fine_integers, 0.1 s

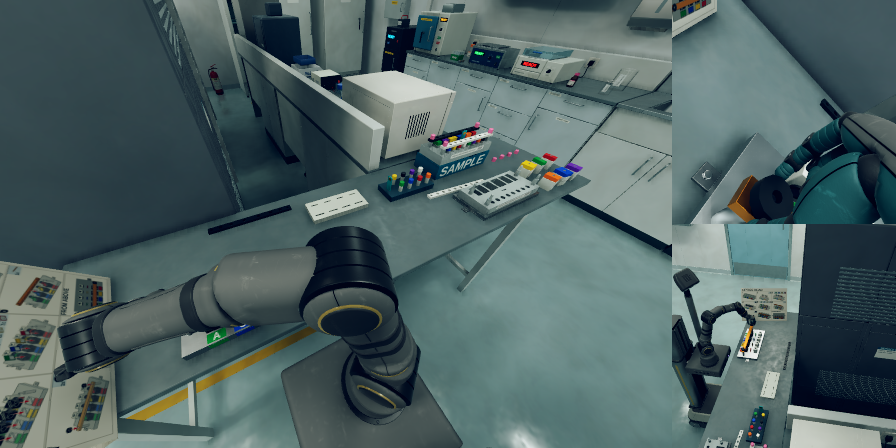R 332 348 104, 0 1 -100, 100 -4 0, 22, tips 12 15 104, 13 64 105, 6 37 58. Base. Camera 11 123 585, 62 -32 -72, -45 -89 0
33210,34833,10407,-22555,-21777,-189,2221,1248,1541,10443,1301,6365,10547,575,3680,5787,0,0,0

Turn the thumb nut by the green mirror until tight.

33052,34740,10462,-15945,-27067,-194,2468,1296,1281,10439,1308,6502,10543,575,3708,6114,-1,0,0
